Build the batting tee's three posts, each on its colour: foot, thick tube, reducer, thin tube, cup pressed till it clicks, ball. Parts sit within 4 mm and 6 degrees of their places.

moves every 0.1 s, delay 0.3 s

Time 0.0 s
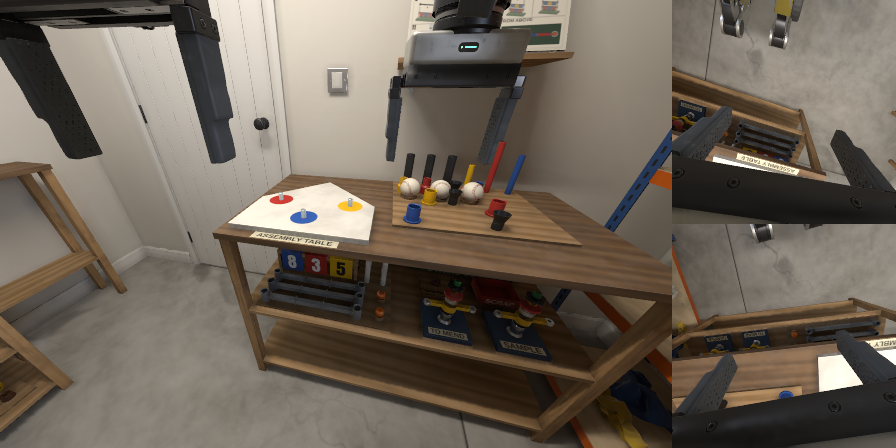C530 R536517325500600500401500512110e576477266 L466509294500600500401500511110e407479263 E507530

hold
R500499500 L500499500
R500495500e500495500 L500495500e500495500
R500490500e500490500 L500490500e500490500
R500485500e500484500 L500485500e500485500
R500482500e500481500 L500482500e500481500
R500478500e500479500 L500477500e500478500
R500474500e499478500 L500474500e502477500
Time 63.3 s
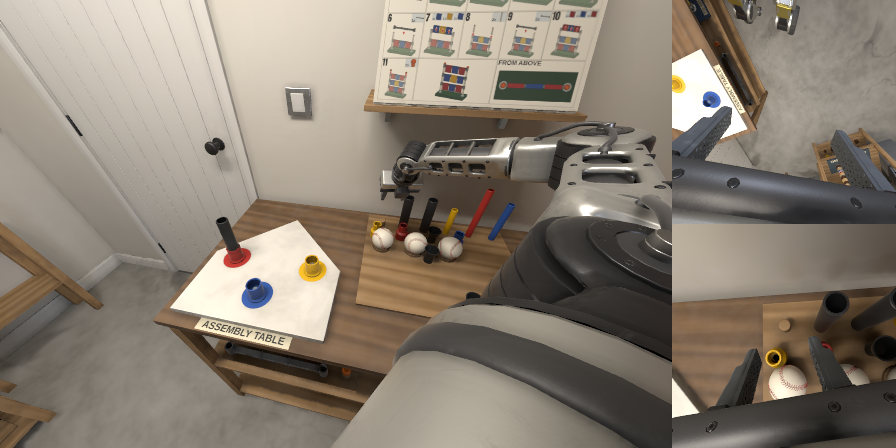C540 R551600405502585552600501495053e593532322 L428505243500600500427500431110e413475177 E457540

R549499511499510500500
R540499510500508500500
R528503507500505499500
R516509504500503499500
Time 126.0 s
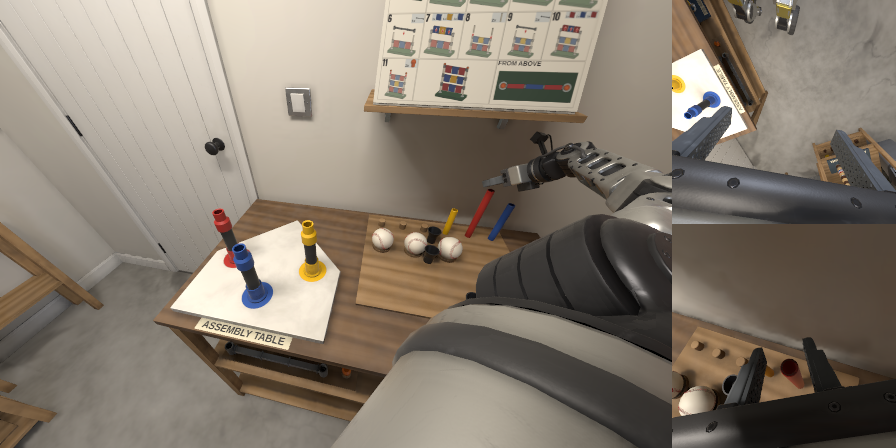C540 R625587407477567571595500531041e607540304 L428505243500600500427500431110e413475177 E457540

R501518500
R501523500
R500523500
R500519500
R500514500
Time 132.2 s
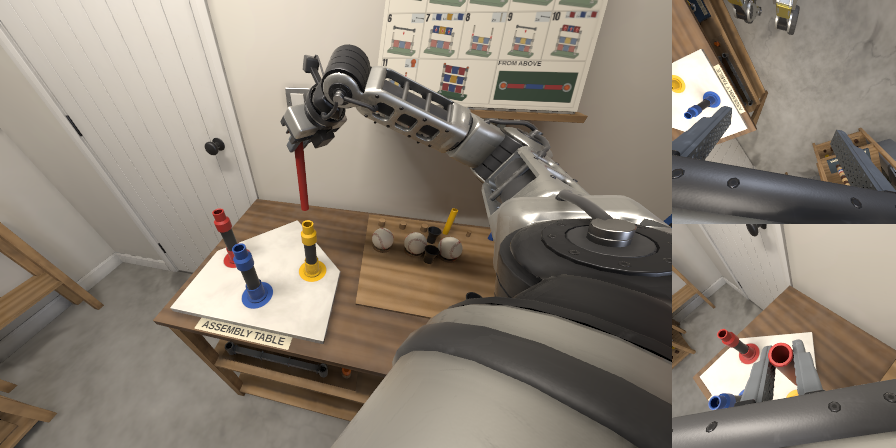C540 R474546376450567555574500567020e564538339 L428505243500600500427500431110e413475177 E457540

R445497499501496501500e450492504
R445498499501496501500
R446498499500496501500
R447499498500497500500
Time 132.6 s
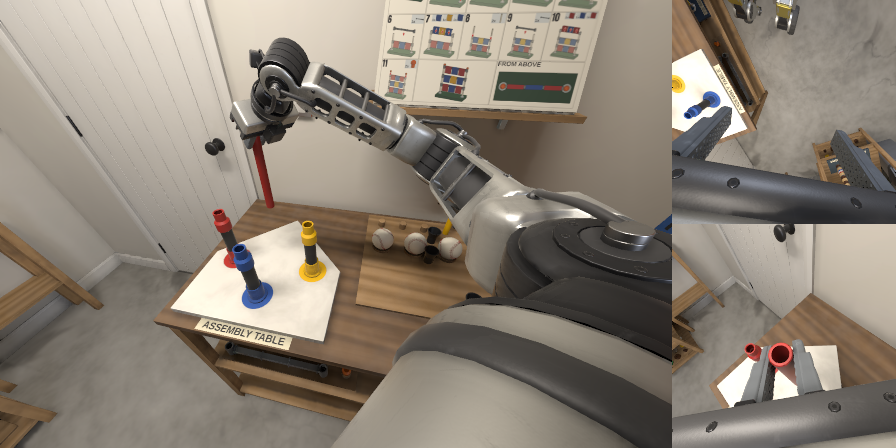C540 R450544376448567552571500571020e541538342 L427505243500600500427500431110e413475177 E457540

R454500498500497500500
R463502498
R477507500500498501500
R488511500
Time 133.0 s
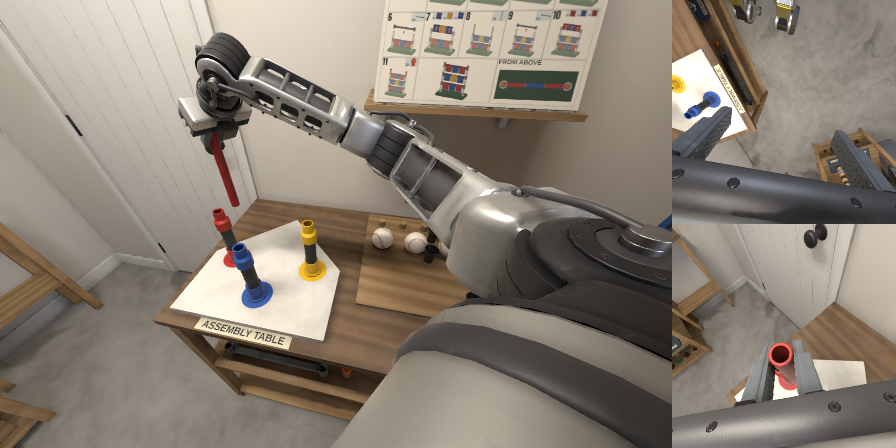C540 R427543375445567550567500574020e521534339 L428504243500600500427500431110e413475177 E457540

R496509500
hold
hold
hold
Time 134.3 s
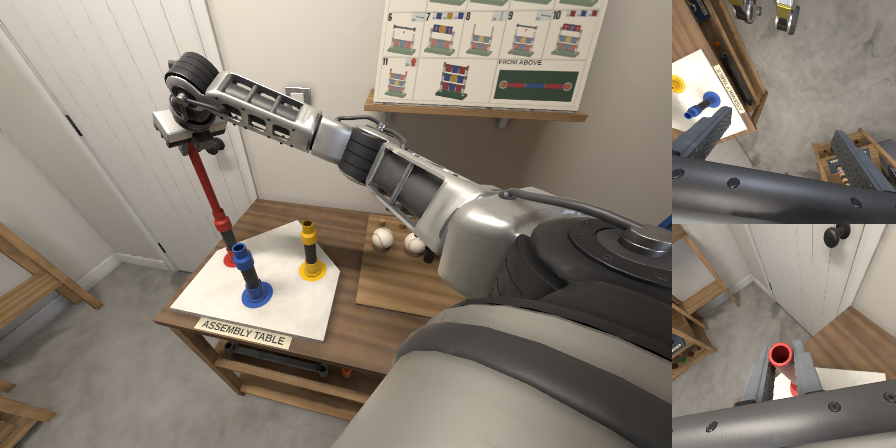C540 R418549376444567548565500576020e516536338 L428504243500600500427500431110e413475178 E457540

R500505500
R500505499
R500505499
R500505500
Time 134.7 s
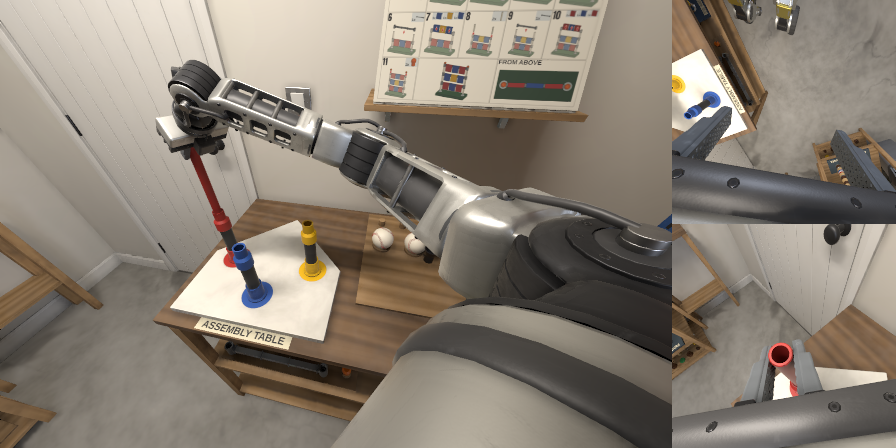C540 R418551376444567548565500576020e517537338 L428504243500600500427500431110e413475177 E457540

R500505500
R500505500
R500505500
R500504500
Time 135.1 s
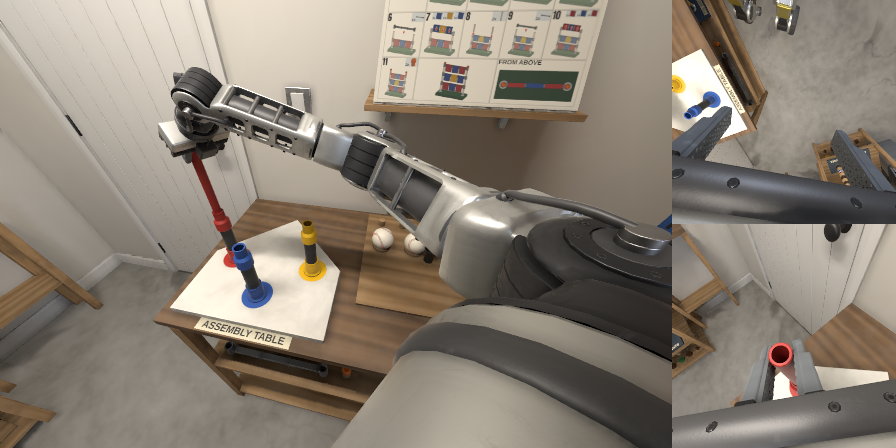C540 R418553376444567548565500576020e517539338 L428504243500600500427500431110e413475178 E457540

hold
hold
hold
R500502500500500500521
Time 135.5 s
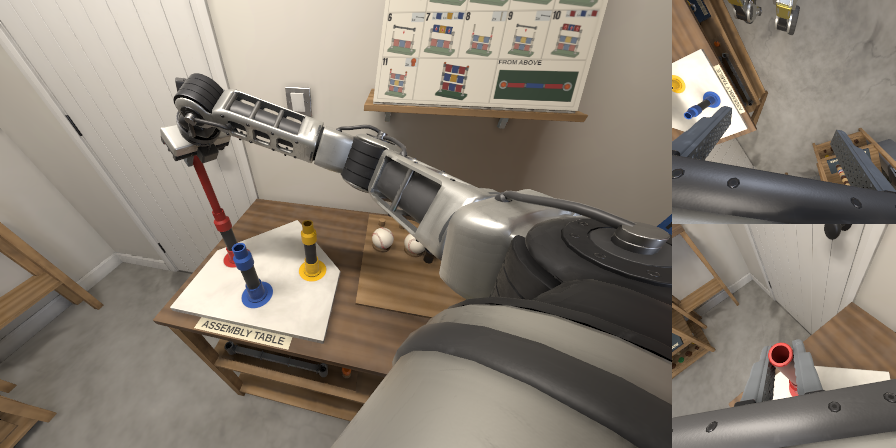C540 R418555376444567549565500576020e517539338 L428504243500600500427500431110e413475178 E457540

hold
hold
hold
R502493498
R506480495
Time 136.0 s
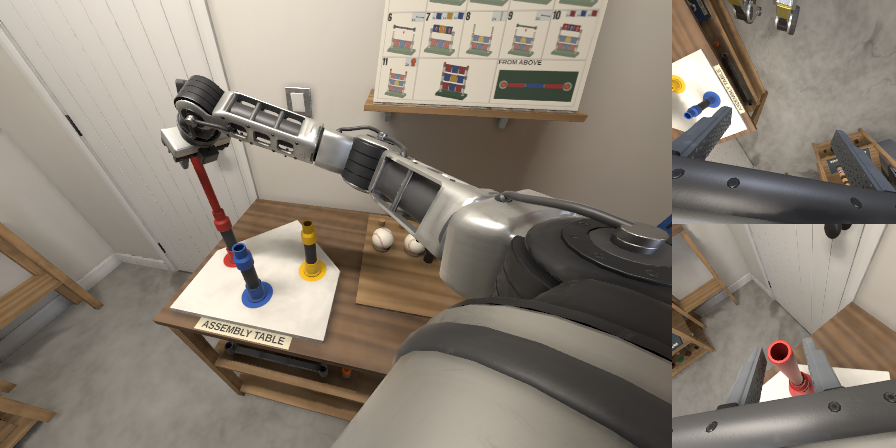C540 R418555376444567549565500576041e517539338 L428504243500600500427500431110e413475177 E457540

R508470493
R508469493
R512478496500501499500
R519491499500503499500
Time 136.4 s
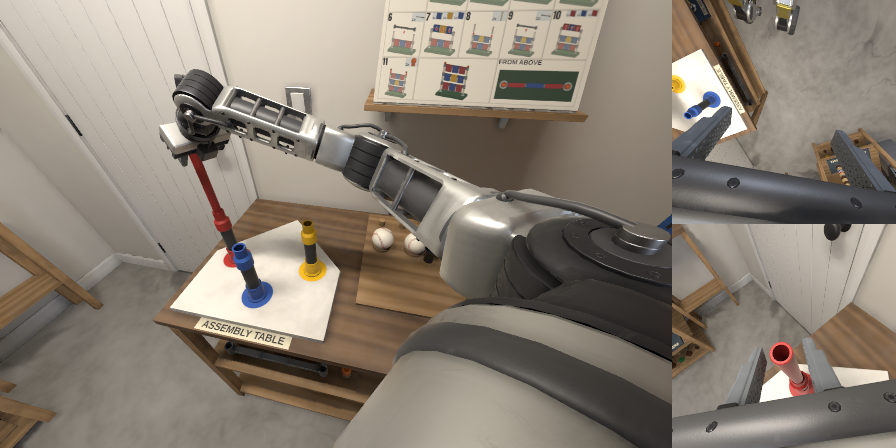C540 R420550374444567549565500576041e519537338 L428504243500600500427500431110e413475177 E457540

R531503501500506500500
R544510502500509500500
R552513502500510500500
R554514501500510500500
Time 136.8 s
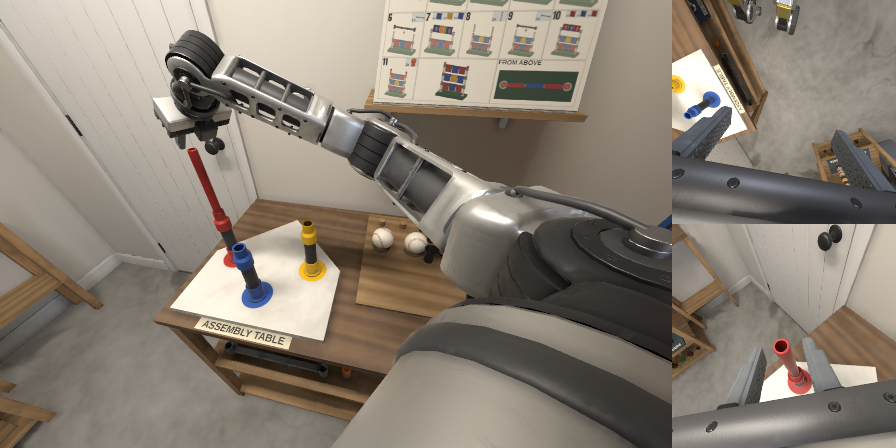C540 R427543373446567550568499574041e525535340 L428504243500600500427500431110e413475178 E457540

R555514501500511500500
R555514502499511500500
R555515502499511500500
R556515501500510500500
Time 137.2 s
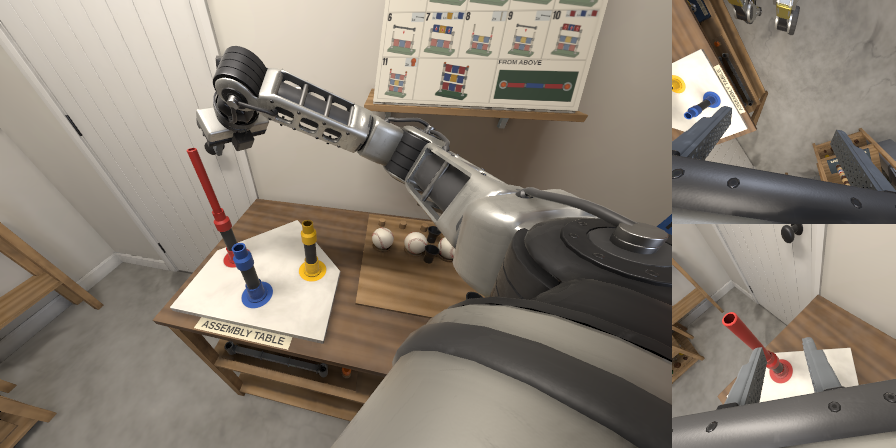C540 R448548373453566558578499563041e543539342 L428504243500600500427500431110e413475178 E457540

R556515501500510499500
R555515502499511499500
R554515502499511500500
R555515501500511500500
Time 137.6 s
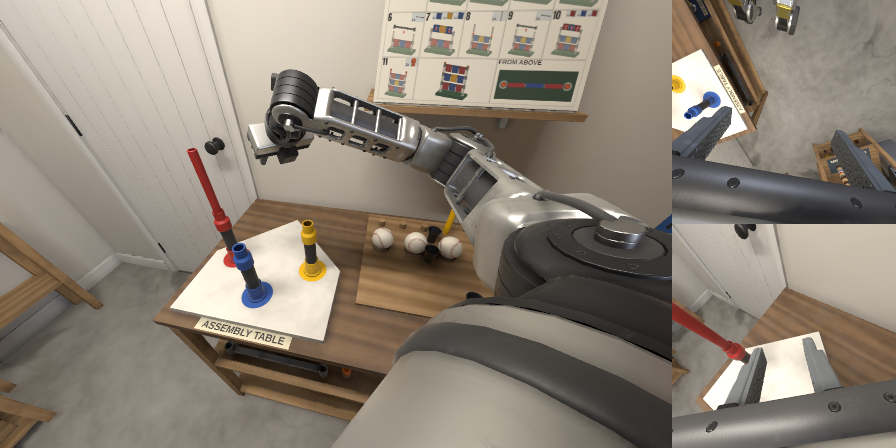C540 R469553374461566564585500552041e559540340 L427504243500600500427500431110e413475177 E457540

R555515501500511500500
R555516501500510499500
R554516501500510499500
R554517501500511500500
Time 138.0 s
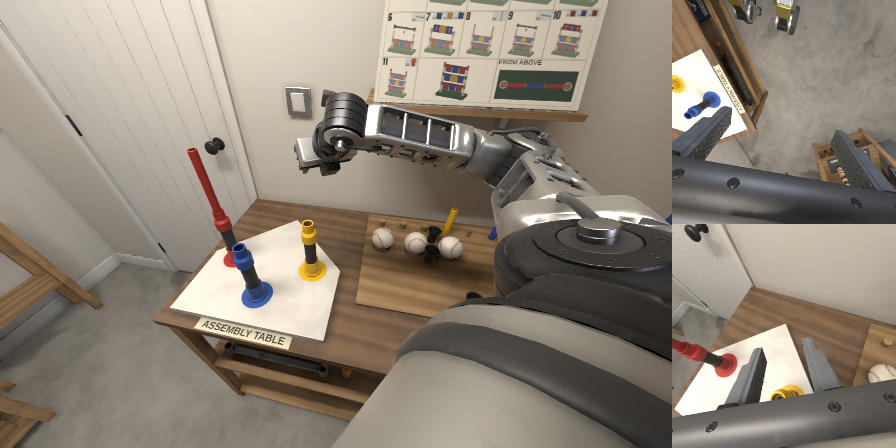C540 R495560375473567570593500536041e583535329 L427504243500600500427500431110e413475177 E457540

R554518501499511500500
R554519501499510500500
R553520501500510500500
R552522502500511500500e516483473
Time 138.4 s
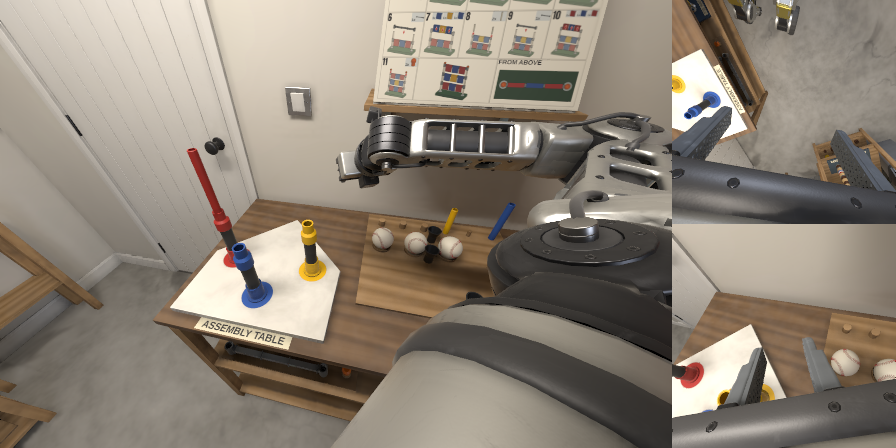C540 R519568375484567573598500521041e599525316 L427504243500600500427500431110e413475178 E457540

R552522505500511500500
R553519508500511500500
R554517510500511499500
R554513511500511499500
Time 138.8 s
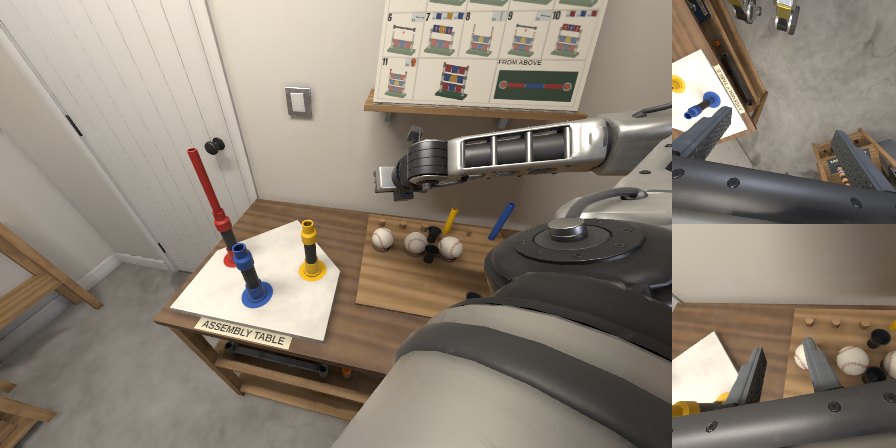C540 R539575376494567574600500508041e605518306 L428505243500600500427500431110e413475178 E457540

R554511512500511500500
R554510513500511500500
R555510513500511500500
R555510513500511500500
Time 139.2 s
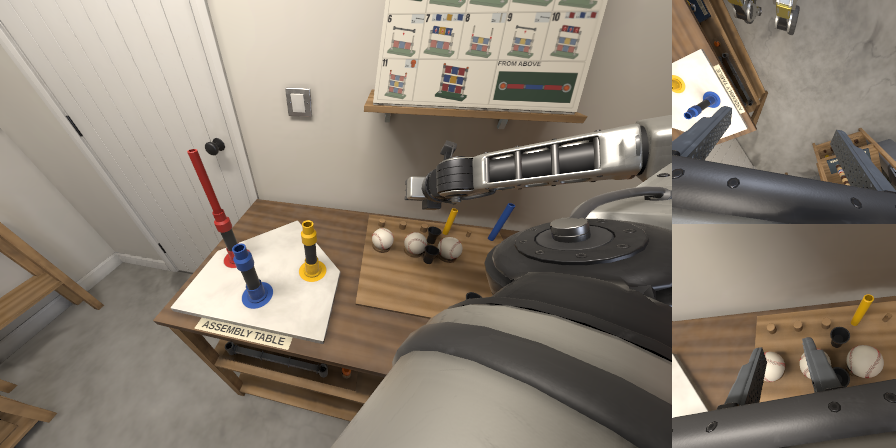C540 R564584381508567574599500489041e608513297 L427505243500600500427500431110e413475177 E457540

R554509513500510500500
R554508513500510500500
R555508513499511499500
R554508513499511499500
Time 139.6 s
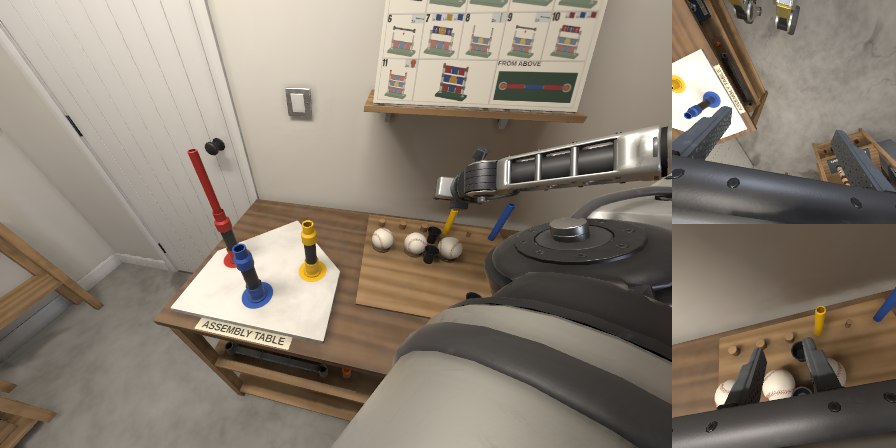C540 R588588386519567572596500474041e609512295 L427505243500600500427500431110e413475177 E457540

R554508513500510500500
R554507513501510500500
R554507513500511500500
R554507514500511500500
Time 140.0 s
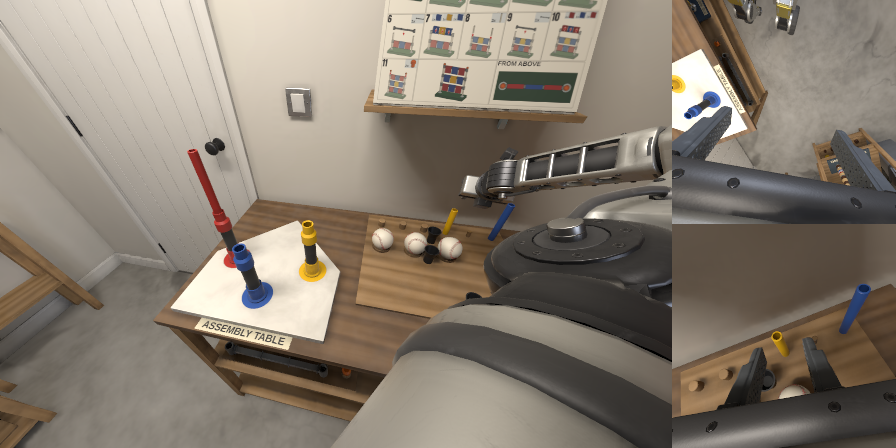C540 R608591391529567568592500461041e608512297 L428505243500600500427500431110e413475177 E457540

R551506513500510500500
R547506512500509500500
R537506509500507499500
R523508506500505499500
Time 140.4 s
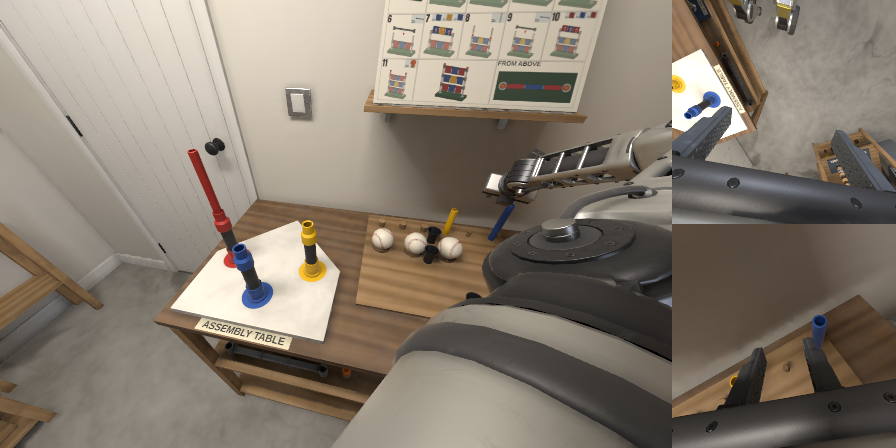C540 R631594397539567563585500447041e606516304 L428505243500600500427500431110e413475177 E457540

R511507503
hold
hold
R500500500
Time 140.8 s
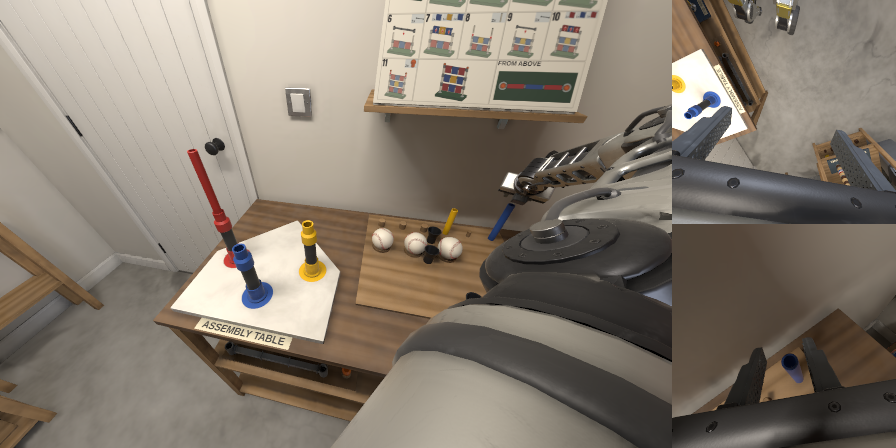C540 R647597401546567559579500439041e602522311 L428505243500600500427500431110e413475177 E457540

hold
hold
R500510501
R499519503
R499524503
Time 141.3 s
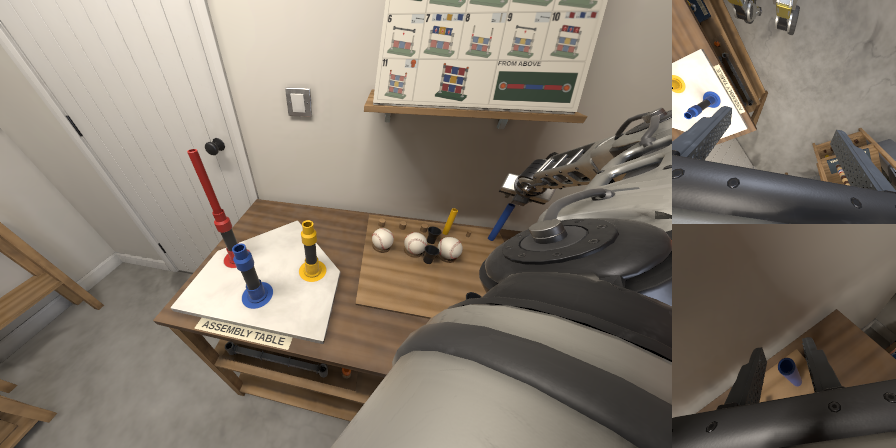C540 R648598401546567558579500438041e601523312 L428505243500600500427500431110e413475177 E457540

R500524501
R500520500
R500515500
hold
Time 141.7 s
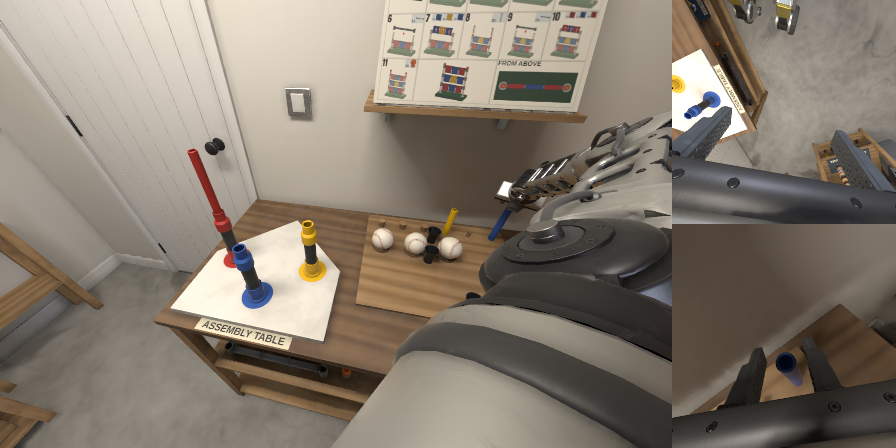C540 R648606402546567558579500438041e599527315 L428505243500600500427500431110e413475177 E457540

R500502500
R500500500
R500500500500500501460
hold
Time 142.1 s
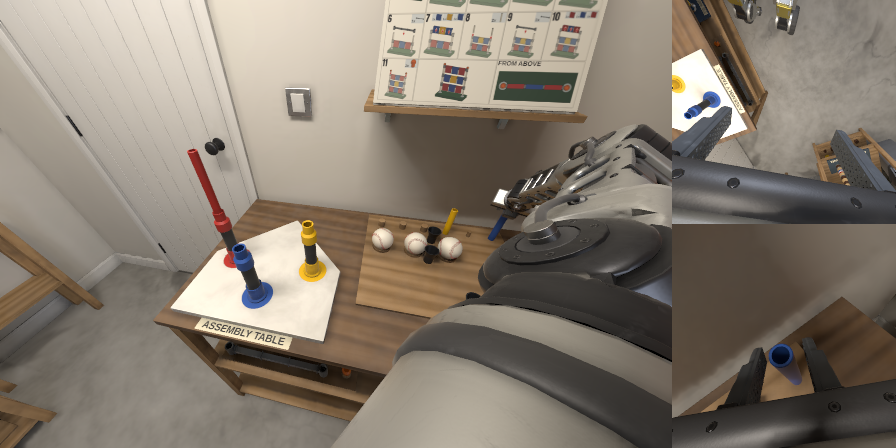C540 R648611402546567558579500438041e597531318 L428505243500600500427500431110e413475177 E457540

R500500500500500500500
hold
R500494500
R500483500
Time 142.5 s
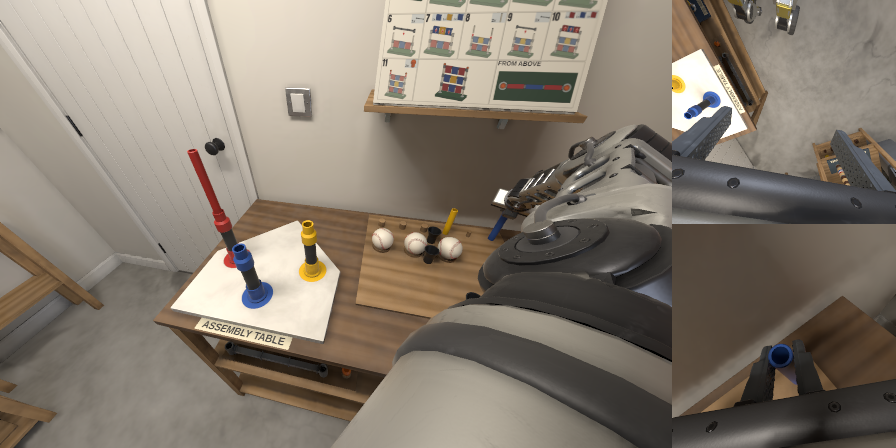C540 R648611402546567558579500438020e597531318 L428505243500600500427500431110e413475177 E457540

R500474500
R500473499
R500480500
hold
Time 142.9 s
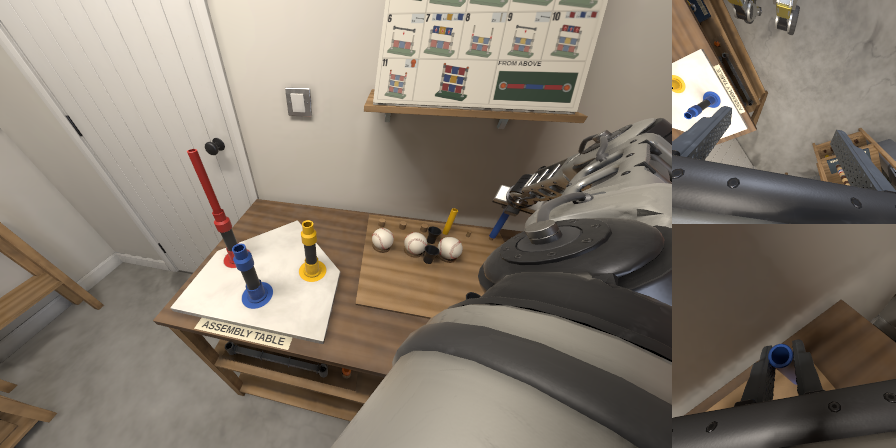C540 R648606402546567558578500438020e598529317 L428505243500600500427500431110e413475177 E457540

R500498501
hold
hold
R486495501
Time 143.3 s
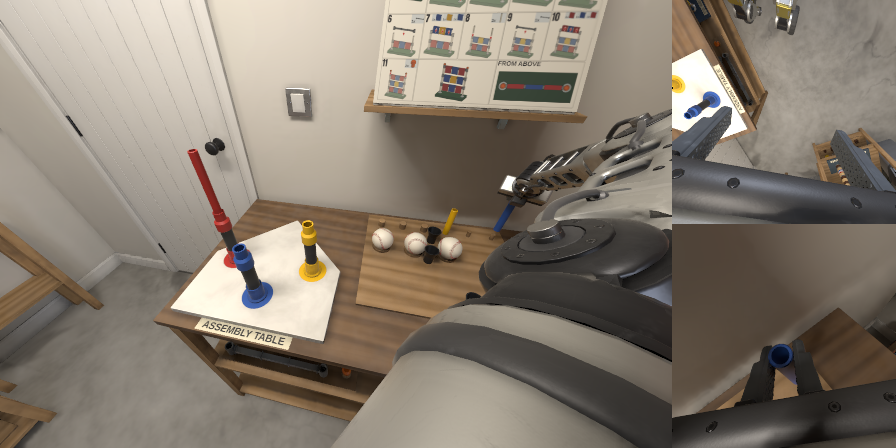C540 R648600402546567558579500438020e600524314 L428505243500600500427500431110e413475177 E457540

R470490503
R457485503500498500500
R450484501500496500500
R446486496500494500500
R445489492500492500500
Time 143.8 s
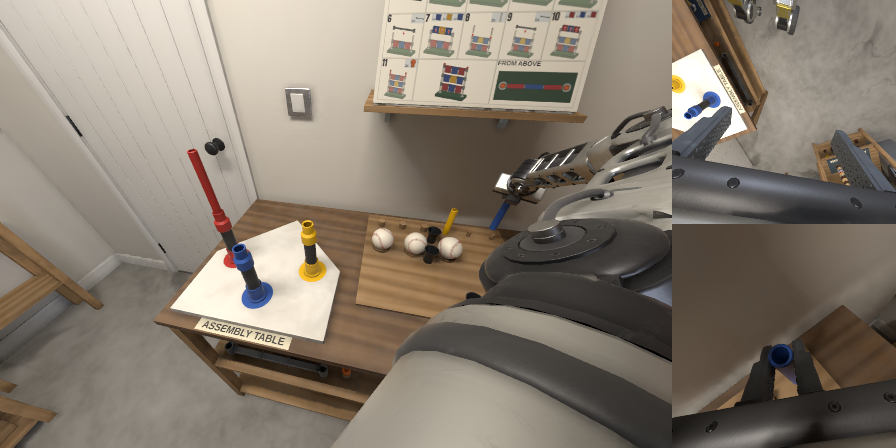C540 R642598403546567558579500438020e601522312 L428505243500600500427500431110e413475177 E457540

R445492487500490500500
R445495484500488501500
R445496482500487501500e506495487
R445496481500487500500
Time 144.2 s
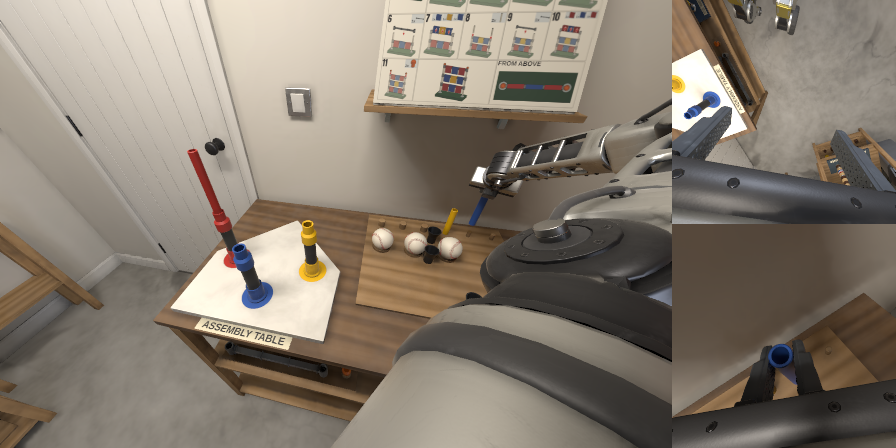C540 R620592401541567562583500445020e604516307 L428505243500600500427500431110e413475177 E457540

R446495481500487500500
R446494482500487500500
R445493482499487500500
R445492482499487500500
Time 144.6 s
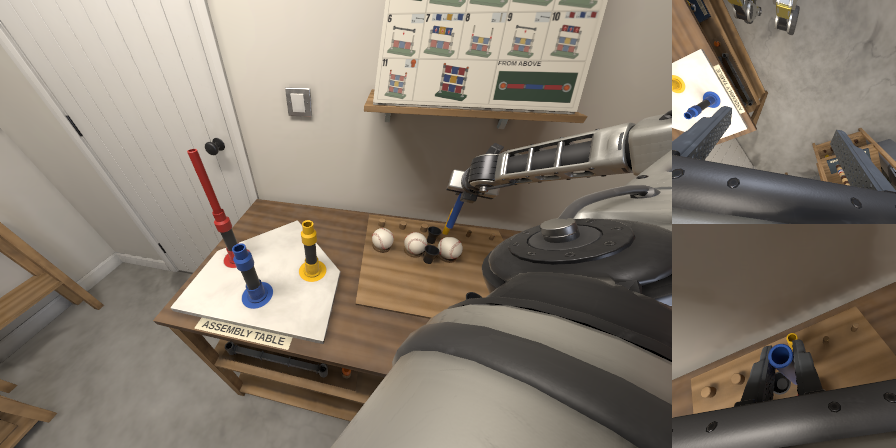C540 R596589394529567569592500461020e606513301 L428505243500600500427500431110e413475177 E457540

R445491482500487501500
R445490483500486501500
R446487484500486500500
R447484484500486500500
